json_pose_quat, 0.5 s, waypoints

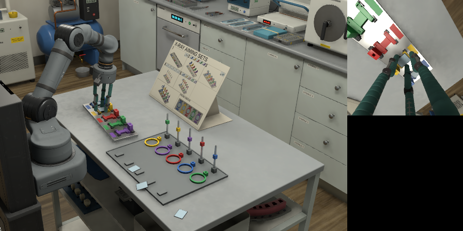R 429 332 39, -11 8 -99, -99 10 12, 37. Base. Camera -405 -1285 951, 54 70 -47, 80 -60 2
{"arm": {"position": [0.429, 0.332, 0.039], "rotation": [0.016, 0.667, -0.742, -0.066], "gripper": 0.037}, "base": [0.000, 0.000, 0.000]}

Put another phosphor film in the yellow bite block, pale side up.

{"arm": {"position": [0.431, 0.333, 0.034], "rotation": [0.039, 0.668, -0.742, -0.027], "gripper": 0.034}}
